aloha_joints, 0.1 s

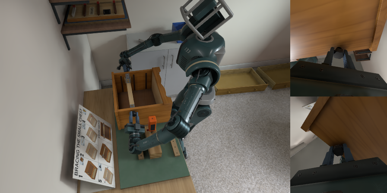R joints 61 27 -83 47 -13 84 11, 514 -68 979, -25 97 0, -52 -13 -84, 29. L joints 64 65 -114 68 25 93 14, 415 317 979, 15 -96 21, 86 24 45, 29. Torso joints 453. Base. Camera 297 946 1850, 5 -67 -75, -100 -8 0
[1.120, 1.131, -1.993, 1.179, 0.435, 1.616, 0.242, 0.26, 1.071, 0.474, -1.441, 0.827, -0.221, 1.458, 0.193, 0.26, 0.453, 0.000, 0.000, 0.000]

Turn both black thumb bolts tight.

[1.114, 1.125, -1.927, 1.146, 0.319, 1.624, -0.089, 0.24, 1.105, 0.474, -1.533, 0.821, -0.140, 1.456, 0.564, 0.24, 0.453, 0.000, 0.000, 0.000]
